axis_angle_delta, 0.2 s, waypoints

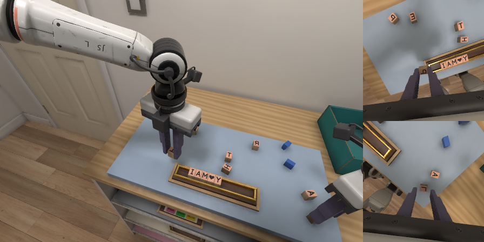R 358 -268 77, 0 0 -100, 49 -87 0, 38. L 422 110 108, -1 1 -100, -30 -95 0, 23. Base. Camera 149 19 511, 69 16 -71, 23 -97 0

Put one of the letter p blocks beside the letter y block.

right position: 0.0 0.1 0.1; rotation: -0.22 -0.56 -0.80 0.2
left position: -1.6 -7.7 0.1; rotation: 0.00 0.00 1.00 48.8; gripper: 1.4
base: 0.0 0.0 0.0
